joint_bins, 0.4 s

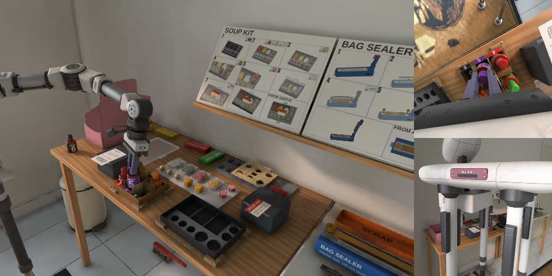R joints 50 96 101 66 68 85 -74, 281 -608 107, -17 13 -98, 64 77 -1, 20. Torso joints 633. Base. Camera -473 -1083 660, 87 24 -44, 28 -96 3

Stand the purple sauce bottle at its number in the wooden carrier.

129 122 132 127 132 122 129 0 128 128 128 128
